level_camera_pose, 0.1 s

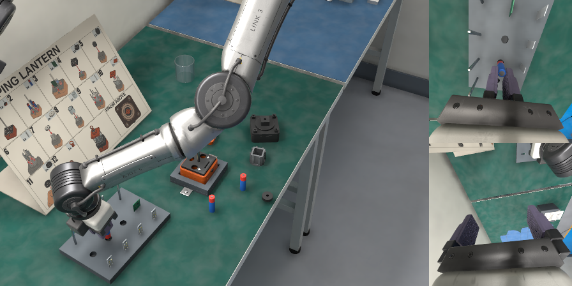R -445 687 726, 0 100 0, 88 0 -47, 94. L -250 974 744, 14 97 21, 84 0 -55, 13. Base. Camera 1046, -1 70 71, 100 1 0
R389672431500600500588500453094 L438744436514597521584500445013 B500500500

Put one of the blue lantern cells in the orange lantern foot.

L439736438515597520581500442009
